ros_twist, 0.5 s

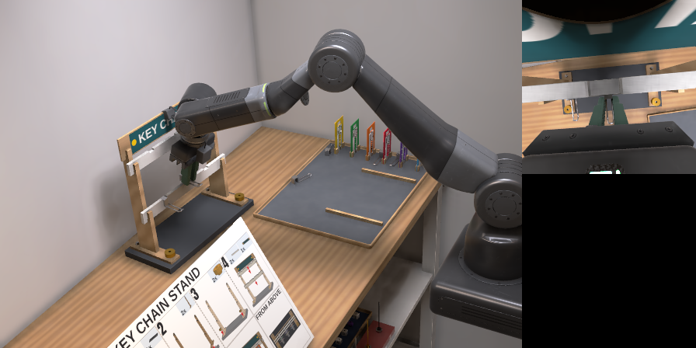R 791 105 166, 29 -3 -96, -8 -100 1, 13. Base. Camera -242 1352 1107, 47 -72 -51, -86 -51 -8

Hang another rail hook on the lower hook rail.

twist: {linear: {x: -0.001, y: -0.003, z: 0.000}, angular: {x: 0.00, y: 0.00, z: 0.00}}
gripper: {position: 0.000}
cmd_vel: {linear: {x: 0.000, y: 0.000}, angular: {z: 0.000}}
